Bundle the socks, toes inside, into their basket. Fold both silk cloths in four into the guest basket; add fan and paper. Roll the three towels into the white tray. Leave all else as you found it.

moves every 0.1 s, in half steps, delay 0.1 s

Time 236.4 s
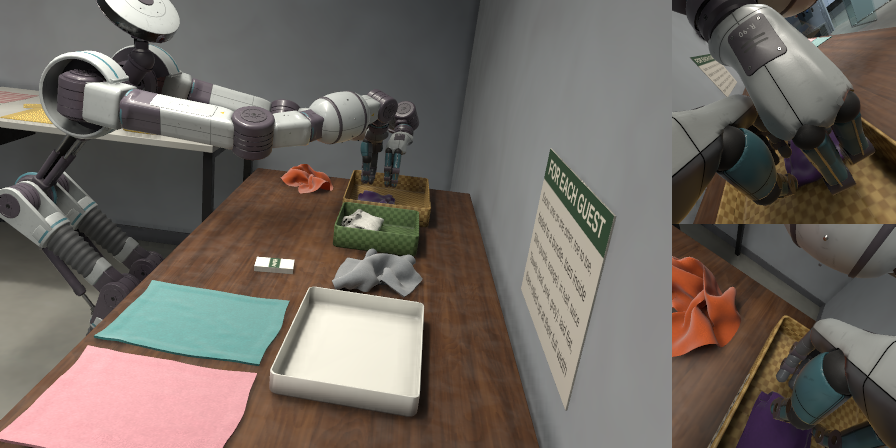C521 R541638744496597474515526595025t521535653i530580654m506581655e454594668 L560638741496597476515524596025t521465653i530419654m506420654e466609811

R501482504506500498500 L501480504507500500500
R500488503504500499500 L501486504
R500494500
hold
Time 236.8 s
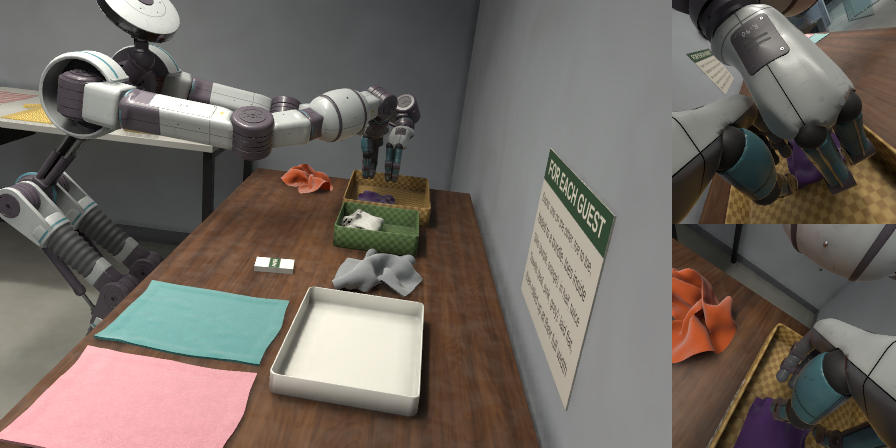C521 R541634745497598479515521597025t521535653i530580654m506581655e454594666 L560634742497598480515520597025t521465653i530419654m506420654e467606810

hold
R493490490506506498500t500496500i500504500m500503500 L499490511506496498500t500503500i500497500m500497500
R483480481510510497500t500493500i500507500m500507500e489508440 L497478522512492499500t500506500i500494500m500493500
R477474470515512496500t500490500i500510500m500510500 L495470529514488499500t500510500i500490500m500490500
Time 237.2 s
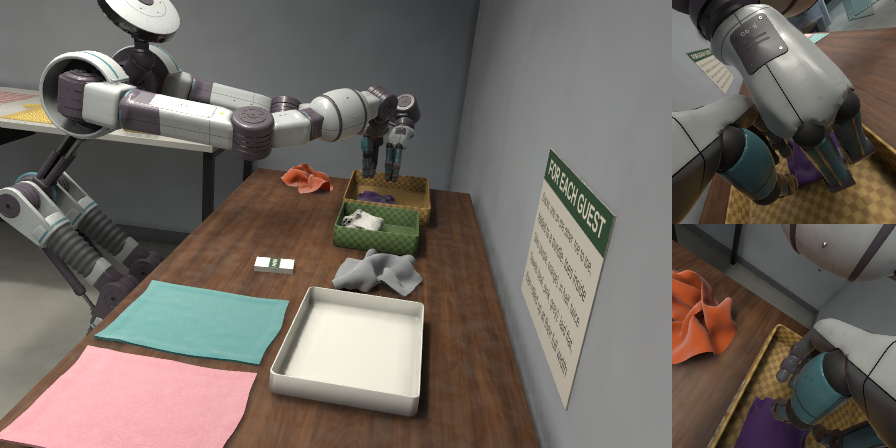C521 R541633745497598480516520597026t521535653i530581654m506581655e454595665 L560634743497598481514519597026t521465653i530419654m506419654e467606811

R477474473516512498500t500490500i500510500m500510500 L495472529514488499500t500510500i500490500m500490500
R481478472516512498500 L496474531514488499500
R482478473516512498500 L497474532514488499500e494476535
R481478475516512498500 L496474531513488500500
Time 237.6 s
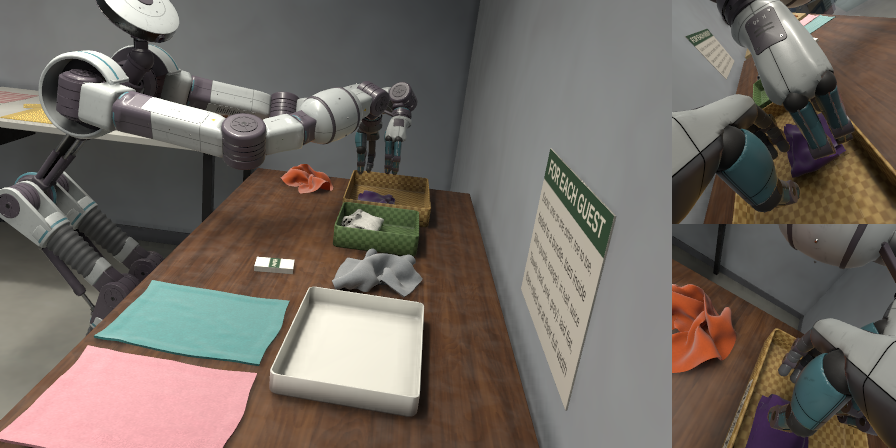C521 R536628740498600490525510596048t521524653i530592654m506592655e450598650 L559629749499600492506509599048t521476653i530408654m506408654e466603818

R478476474515514496500 L494474532513486500500
R473482475509518498500 L489480526507482500500
R472488473504522499500 L484486522504478499500
R471492475501522502500 L480494520500478500500
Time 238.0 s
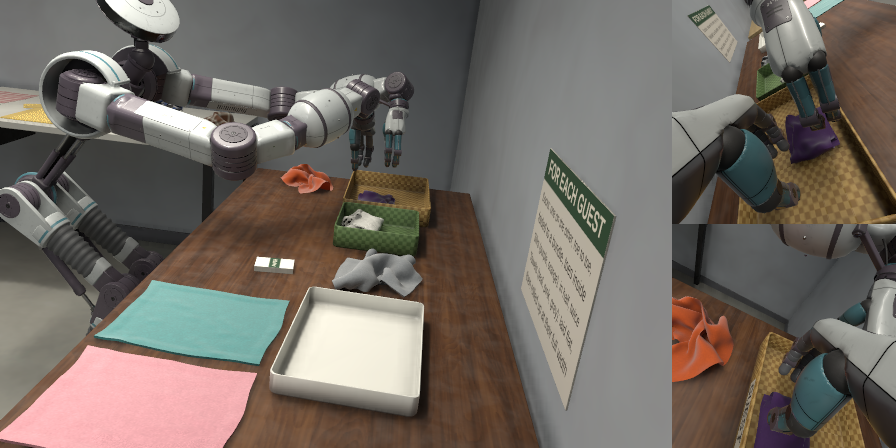C521 R532624735500600500535500594051t521523653i530593654m506593655e446601638 L558623756500600500495500600050t521477653i530407654m506407654e464600825

R469494473501524502500e478496449 L480492520500476500500
R469492473500524500500 L480494520498476501500
R469492473500524500500 L480492520498476501500
R468492474500524500500 L480492520498476501500
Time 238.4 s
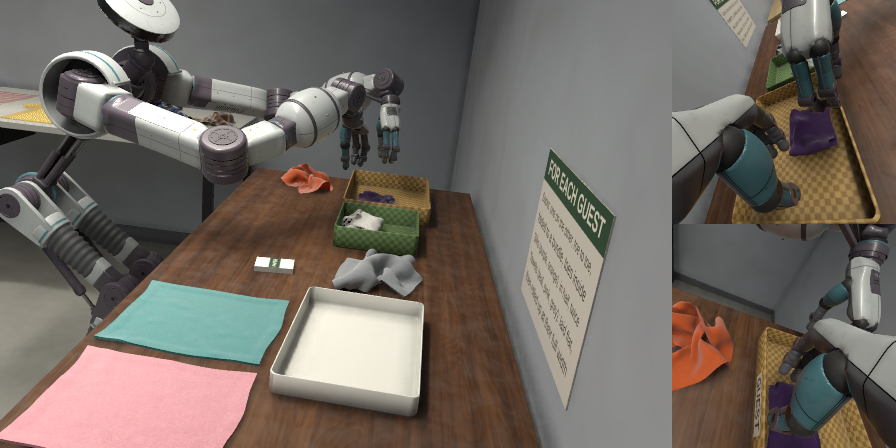C521 R525622729501600500552500585051t521523653i530593654m506593655e440601625 L554622760500600500476500597050t521477653i530407654m506407654e458603837

R469494473500524500500 L480492520500476500500
R471492475500524500500 L482492519500476500500
R471492475501524502500 L479490519500476500500
R469492473501524502500 L480492520500476500500
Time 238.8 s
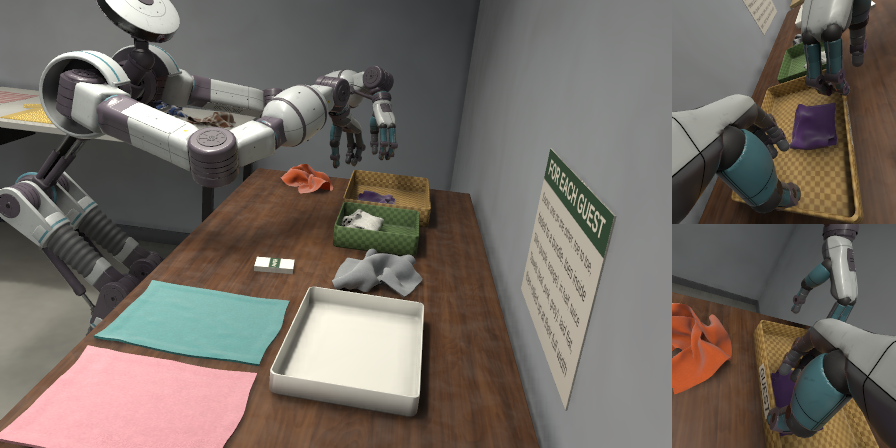C521 R518620723501600500566499575051t521523653i530593654m506593655e435601617 L550620764500600500460500592050t521477653i530407654m506407654e453604846

R471492475500522500500 L481494517500478500500
R482494483498514501500 L489496511498486501500
R494498495498506501500
L501500502500500500500
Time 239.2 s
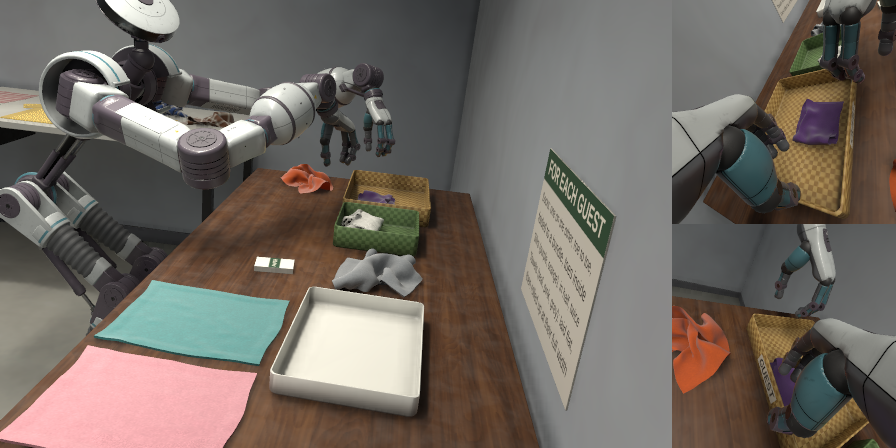C521 R514619719501600500575499566051t521523653i530593654m506593655e432601613 L546619767500600500449500586050t521477653i530407654m506407654e450605851

hold
L500500500 B499500500
B491503500
B477509501
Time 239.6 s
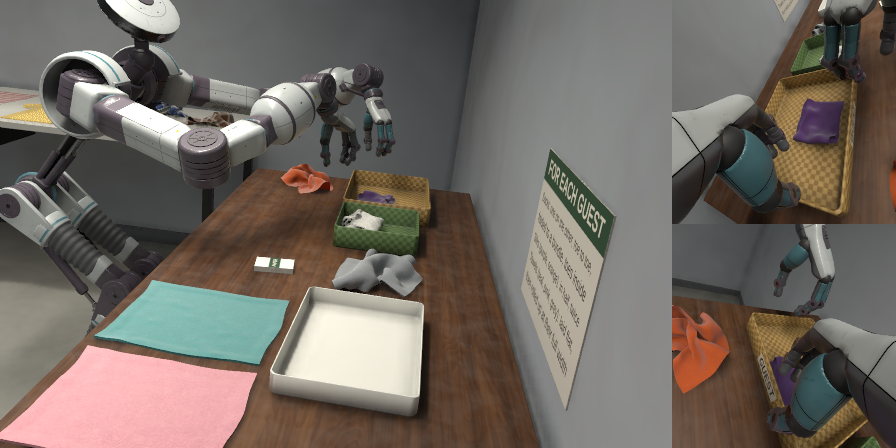C521 R514619719500600500575500566051t521523653i530593654m506593655e433600613 L547619767500600500449500586050t521477653i530407654m506407654e450605851

B463515501
B455517502
B457516502
B468512502
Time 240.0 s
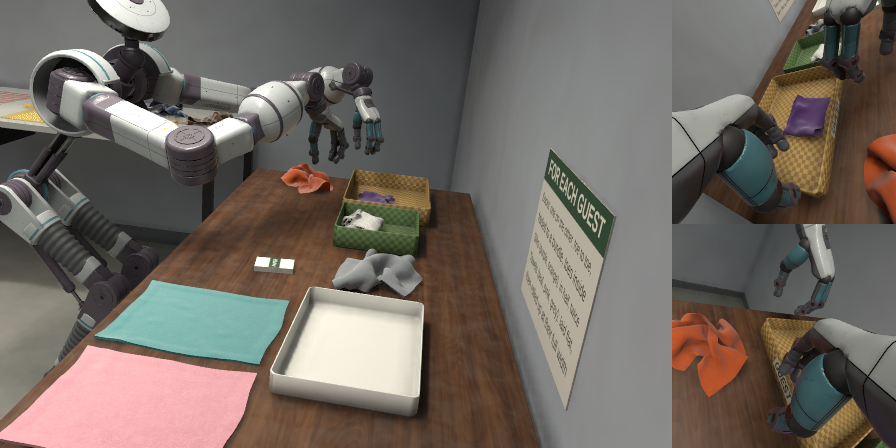C521 R502619727500600500575500566051t521523653i530593654m506593655e421600620 L535619775500600500448500586050t521477653i530407654m506407654e439604858

hold
hold
hold
hold
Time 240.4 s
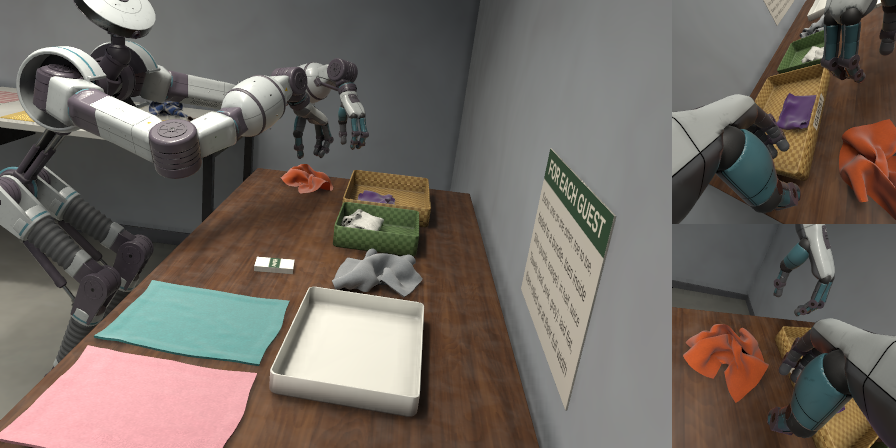C521 R495619732500600500575500566051t521523653i530593654m506593655e414600625 L527619780500600500448500585050t521477653i530407654m506407654e430605863

hold
hold
hold
hold
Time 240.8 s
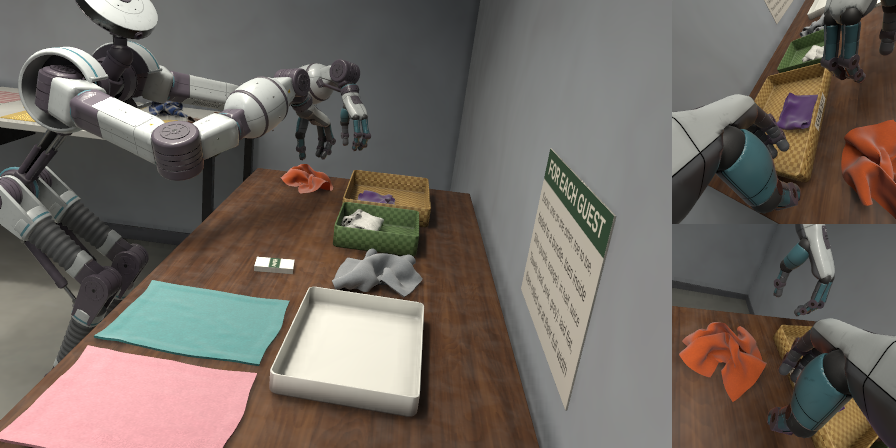C521 R494619732500600500575500566051t521523653i530593654m506593655e414600625 L527618780500600500448500585050t521477653i530407654m506407654e431605863

hold
hold
hold
R495502496500502500500t500505500i500497500m500496500 L482502496500506500500t500495500i500503500m500503500
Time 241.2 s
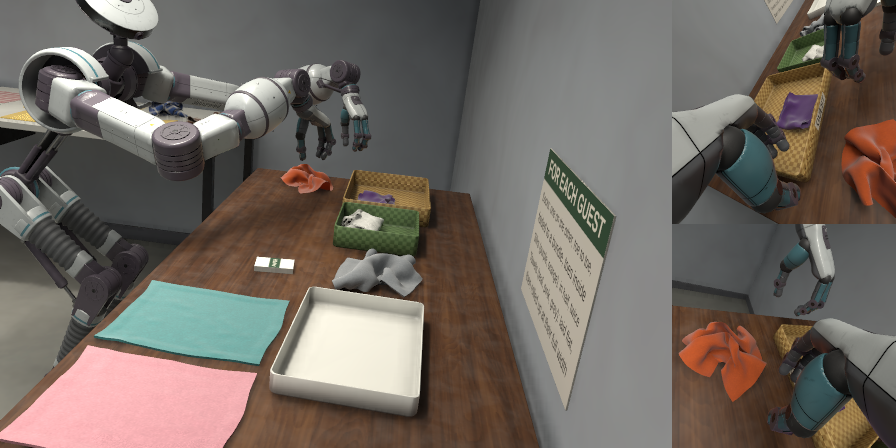C521 R495619731500600500575500566051t521523653i530593654m506593655e414600625 L527619780500600500448500586050t521477653i530407654m506407654e431605862

R491506492500504500500i500496500m500495500 L466504491500512500500i500505500m500505500
R487506487500504500500i500496500 L454506490500514500500
R487504487500504500500t500503500i500499500m500499500 L451502489500514500500t500492499i500504500m500502500
R489506489500504500500t501510498i500495499m500497499 L453504491500516500500t500499500i500501500
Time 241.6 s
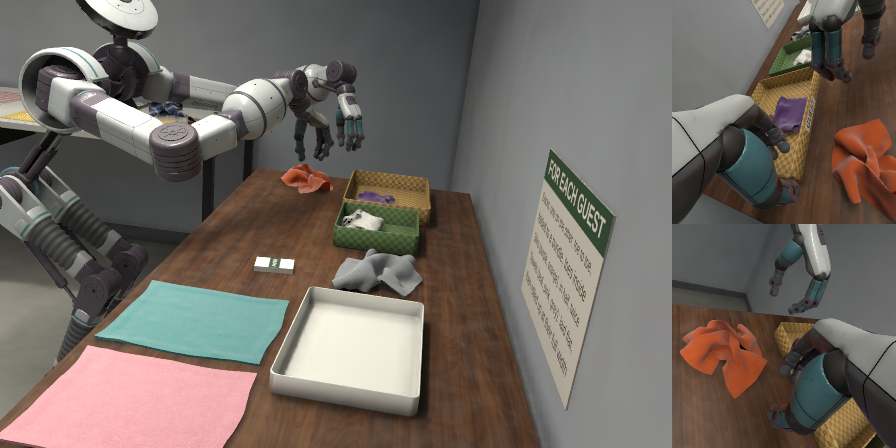C521 R493620730500600500576500565042t521527653i530590654m506589655e413601623 L522619778500600500454500589041t521473653i530411654m506411654e429606865

R490508490500504500500t500499500i500501500m500499500 L456502488498516501500t500501500
R489506489500504500500t500498500i500499500 L456506488498516501500
R489506489500504500500i500501501m500501500 L456506488500514503500
R489504489500504500500 L454504490501514502500
